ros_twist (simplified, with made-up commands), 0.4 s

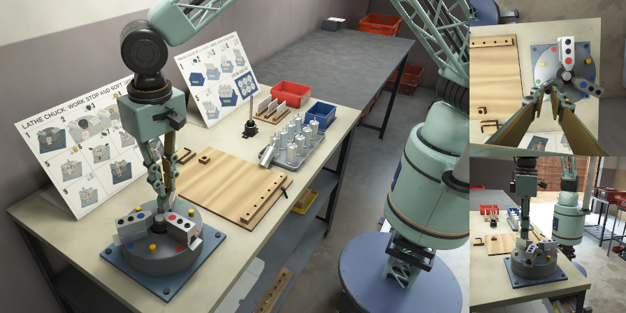R 594 700 158, 0 0 -100, 20 98 0, 18. Base. Camera 94 1133 701, 45 -67 -58, -83 -56 1

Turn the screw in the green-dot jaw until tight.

twist: {linear: {x: 0.000, y: 0.000, z: 0.000}, angular: {x: 0.00, y: 0.00, z: 1.10}}
gripper: {position: 0.018}
cmd_vel: {linear: {x: 0.000, y: 0.000}, angular: {z: 0.000}}
